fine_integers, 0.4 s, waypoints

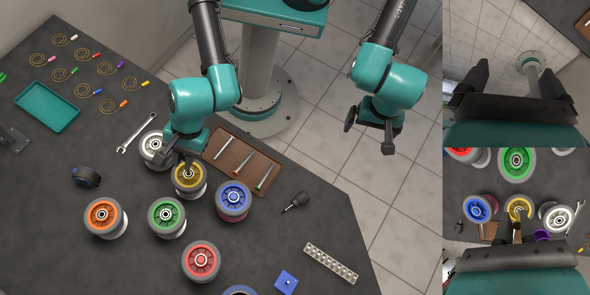R 849 -50 204, 35 -3 -94, -8 -100 0, 17. L 642 374 198, 0 0 -100, 0 -100 0, 94. Camera 1170 122 1032, -41 -10 -91, -26 97 1
84918,-5043,20395,30762,-1267,5504,1692,64156,37439,19843,31413,-39,39,9384

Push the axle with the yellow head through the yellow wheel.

85079,-5003,19898,30761,-1264,5517,952,64169,37443,19824,31413,-40,40,9384
